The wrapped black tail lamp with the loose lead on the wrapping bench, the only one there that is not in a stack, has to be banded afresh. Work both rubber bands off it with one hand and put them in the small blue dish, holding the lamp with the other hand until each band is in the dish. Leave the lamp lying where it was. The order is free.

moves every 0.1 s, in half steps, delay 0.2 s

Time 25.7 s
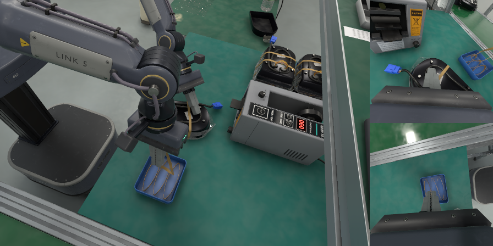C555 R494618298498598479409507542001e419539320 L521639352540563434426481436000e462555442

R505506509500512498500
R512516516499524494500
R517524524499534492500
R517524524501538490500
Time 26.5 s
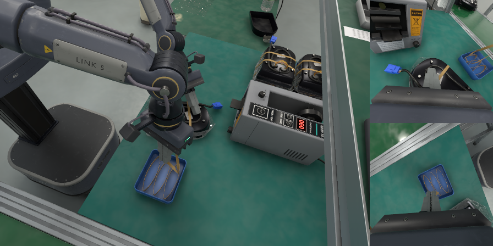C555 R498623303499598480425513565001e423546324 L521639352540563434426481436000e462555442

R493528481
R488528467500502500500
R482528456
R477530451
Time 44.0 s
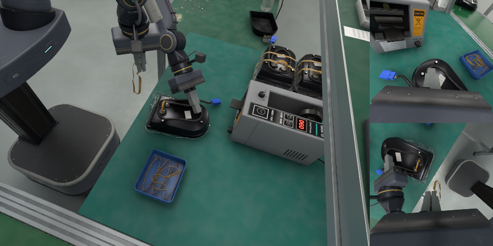C555 R477610368501600509404503473001e412519332 L522639353540563434425481436000e462556444

hold
hold
hold
hold
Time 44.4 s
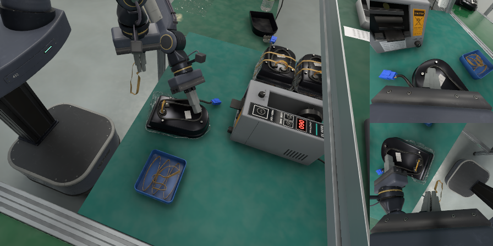C555 R477610368501600509404503473001e412519332 L522639353540563434425481436000e462556444

hold
hold
hold
hold
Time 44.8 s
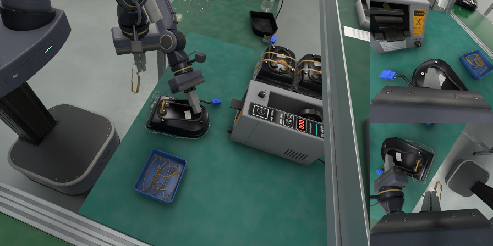C555 R477610368501600509404503473001e412519332 L522639353540563434425480436000e462556444

hold
hold
hold
hold
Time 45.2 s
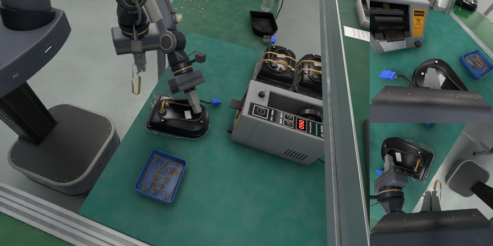C555 R477610368501600509404503473001e412519332 L522639353540563434425481436000e462556444

hold
hold
hold
hold
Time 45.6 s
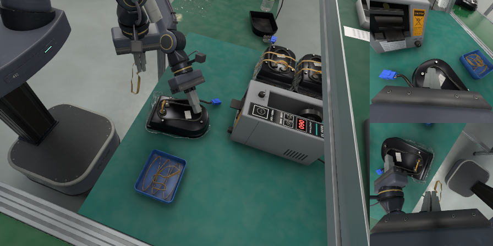C555 R477610368501600509404503473001e412519332 L522639353540563434425481436000e462556444

hold
hold
hold
hold
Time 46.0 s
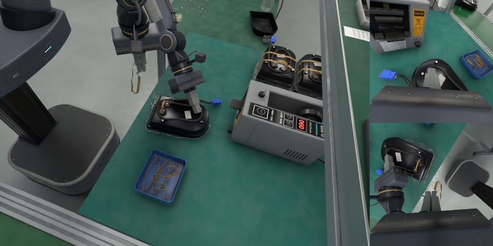C555 R477610368501600509404503473001e412519332 L522639353540563434425481436000e462556444

hold
hold
hold
hold
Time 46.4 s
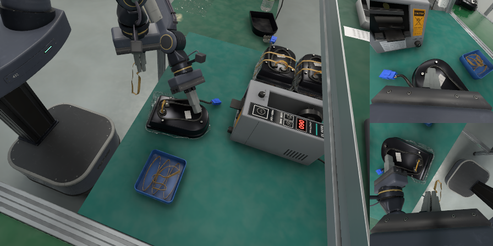C555 R477610368501600509404503473001e412519332 L522639353540563434425481436000e462556444

hold
hold
hold
hold
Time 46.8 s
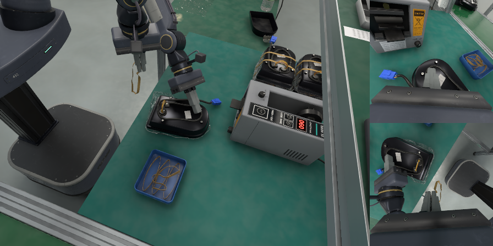C555 R477610368501600509404503473001e412519332 L522639353540563434425481436000e462556444

hold
hold
hold
hold
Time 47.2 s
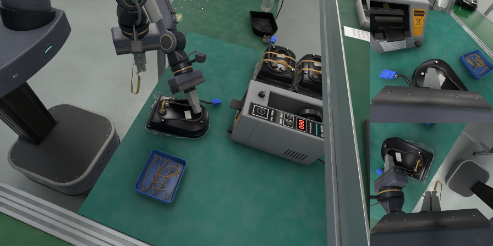C555 R477610368501600509404503473001e412519332 L522639353540563434425481436000e462556444

hold
hold
R490500467492508501500 L496510503
R481502434482516500500
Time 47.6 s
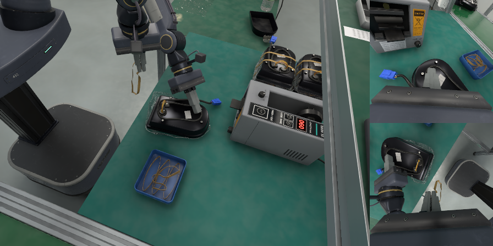C555 R477610368501600509404503473001e411519332 L522639353540563434425481436000e462556444

R474500411478522499500
R471500403476524499500
R474500397474526500500
R478502394474526500500
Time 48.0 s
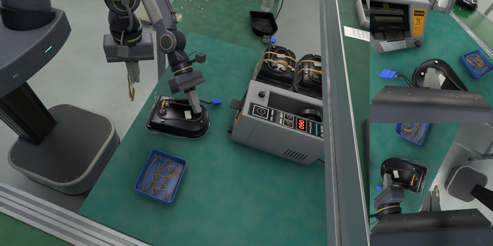C555 R473610354501600497401501484001e408516331 L522639353540563434425481436000e462556444

R490504398480524499500
R504506407486524498500
R522510412490524497500
R539512416494524497500 L498508502
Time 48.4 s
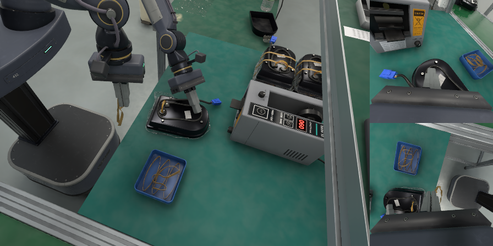C555 R470611332500598481400500502001e405512329 L522639353540563434425481436000e462556444

R553514416497526496500
R560514419499526494500
R566516422501524494500
R563514431501522494500
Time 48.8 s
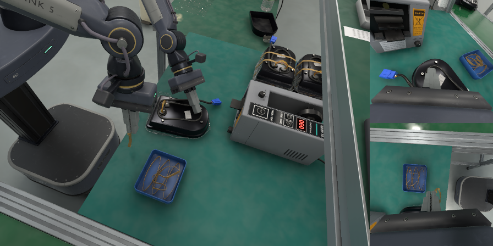C555 R479614315498597478402503521001e409519325 L522639353540563434425480436000e462556444

R556514440501520494500
R546510451501514494500
R526506470501508496500
hold
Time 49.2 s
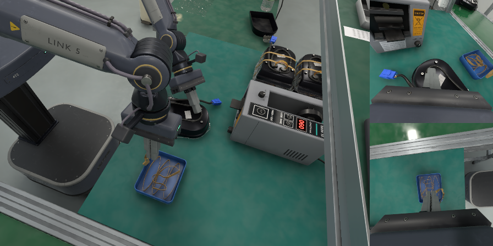C555 R492617301498598479407506535001e417533321 L522639353540564434426480436000e462556444

L496508503
hold
hold
hold
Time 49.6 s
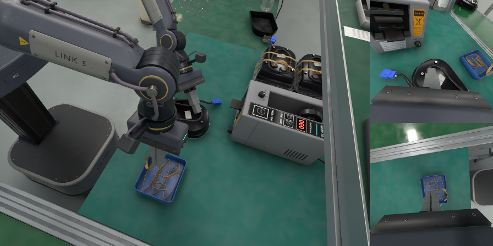C555 R494618298499598480407507537001e419539320 L522639353540564434426481436000e462556444

hold
hold
hold
hold
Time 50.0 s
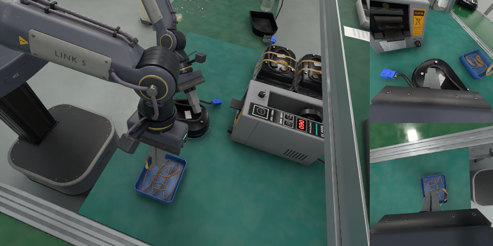C555 R494618298499598479407507537001e419538320 L522639353540564434425481436000e462556444

hold
hold
hold
hold
